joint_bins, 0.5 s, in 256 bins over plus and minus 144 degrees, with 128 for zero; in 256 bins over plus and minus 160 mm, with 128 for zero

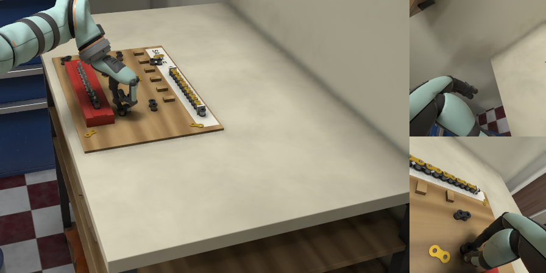R joints -5 71 4 113 65 -105 121, 379 -545 851, 0 0 -100, 38 -93 0, 1, tips 13 28 105, 14 47 107, 6 37 62. L joints 131 36 -82 95 120 -102 119, 465 -56 1175, 0 0 -100, -100 0 0, 81, tips 13 10 103, 18 -89 104, 3 -90 105. Torso joints 228. Camera -212 -1378 1426, 59 60 -54, 73 -69 4

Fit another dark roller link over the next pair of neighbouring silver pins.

127 129 129 129 129 128 127 0 129 132 127 129 125 127 128 128 124 128 128 128 128 128 128 128 255 128 128 128 128 128 128 128 128 128 128
